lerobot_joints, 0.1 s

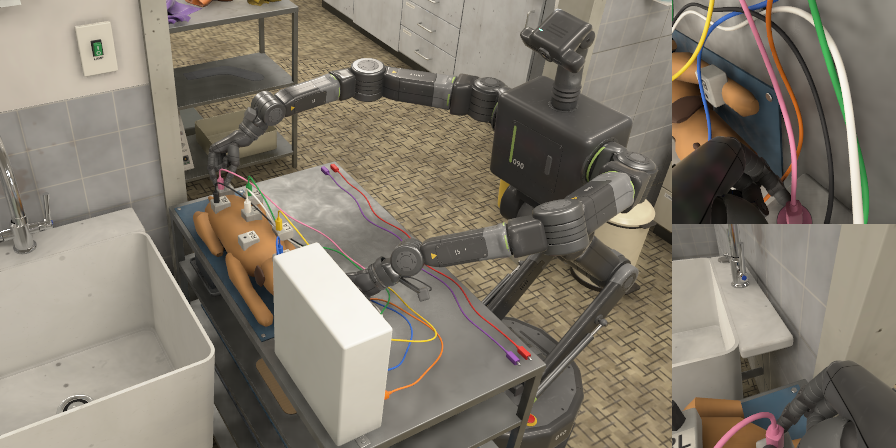R joints 96 55 -95 55 -94 42 -120, 696 -491 104, 36 42 -83, 71 -71 -5, 4, tips 18 34 124, 15 63 126, 7 45 63, -10 43 56, -22 41 51. L joints 103 14 -120 63 85 -21 -62, 733 50 58, 86 18 -48, 5 90 43, 13, tips 15 -27 124, 15 -67 125, 7 -44 72, -10 -41 62, -21 -39 58. Torso joints 241. Base. Camera 1389 915 1141, -48 -64 -60, -81 58 4
{"right_j1.pos": 96.3, "right_j2.pos": 55.3, "right_j3.pos": -95.0, "right_j4.pos": 54.5, "right_j5.pos": -94.0, "right_j6.pos": 41.6, "right_j7.pos": -120.4, "right_grip.pos": 5, "right_thumb_x.pos": 18.4, "right_thumb_y.pos": 34.5, "right_thumb_z.pos": 124.3, "right_index_x.pos": 15.4, "right_index_y.pos": 62.9, "right_index_z.pos": 125.7, "right_middle_x.pos": 6.8, "right_middle_y.pos": 45.0, "right_middle_z.pos": 62.6, "right_ring_x.pos": -10.1, "right_ring_y.pos": 43.0, "right_ring_z.pos": 55.8, "right_little_x.pos": -21.7, "right_little_y.pos": 41.3, "right_little_z.pos": 51.1, "left_j1.pos": 103.0, "left_j2.pos": 14.1, "left_j3.pos": -120.2, "left_j4.pos": 63.2, "left_j5.pos": 84.7, "left_j6.pos": -21.4, "left_j7.pos": -61.5, "left_grip.pos": 14, "left_thumb_x.pos": 15.1, "left_thumb_y.pos": -26.9, "left_thumb_z.pos": 124.3, "left_index_x.pos": 15.1, "left_index_y.pos": -66.9, "left_index_z.pos": 125.4, "left_middle_x.pos": 6.7, "left_middle_y.pos": -43.6, "left_middle_z.pos": 72.5, "left_ring_x.pos": -10.1, "left_ring_y.pos": -41.0, "left_ring_z.pos": 61.9, "left_little_x.pos": -21.3, "left_little_y.pos": -39.0, "left_little_z.pos": 58.1, "t1.pos": 240.8, "forward.pos": 0.0, "left.pos": 0.0, "turn_left.pos": 0.0}

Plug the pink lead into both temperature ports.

{"right_j1.pos": 97.1, "right_j2.pos": 56.1, "right_j3.pos": -94.6, "right_j4.pos": 54.9, "right_j5.pos": -93.7, "right_j6.pos": 42.7, "right_j7.pos": -121.2, "right_grip.pos": 16, "right_thumb_x.pos": 16.9, "right_thumb_y.pos": 25.9, "right_thumb_z.pos": 124.3, "right_index_x.pos": 15.4, "right_index_y.pos": 69.3, "right_index_z.pos": 125.7, "right_middle_x.pos": 6.8, "right_middle_y.pos": 44.0, "right_middle_z.pos": 66.6, "right_ring_x.pos": -10.1, "right_ring_y.pos": 41.5, "right_ring_z.pos": 59.8, "right_little_x.pos": -21.7, "right_little_y.pos": 40.8, "right_little_z.pos": 53.6, "left_j1.pos": 104.6, "left_j2.pos": 14.8, "left_j3.pos": -121.2, "left_j4.pos": 66.7, "left_j5.pos": 80.8, "left_j6.pos": -21.6, "left_j7.pos": -56.1, "left_grip.pos": 16, "left_thumb_x.pos": 15.1, "left_thumb_y.pos": -25.2, "left_thumb_z.pos": 124.4, "left_index_x.pos": 15.4, "left_index_y.pos": -67.7, "left_index_z.pos": 125.3, "left_middle_x.pos": 5.7, "left_middle_y.pos": -43.5, "left_middle_z.pos": 73.7, "left_ring_x.pos": -10.1, "left_ring_y.pos": -41.4, "left_ring_z.pos": 63.1, "left_little_x.pos": -21.3, "left_little_y.pos": -38.9, "left_little_z.pos": 59.7, "t1.pos": 240.7, "forward.pos": 0.1, "left.pos": 0.0, "turn_left.pos": 0.0}
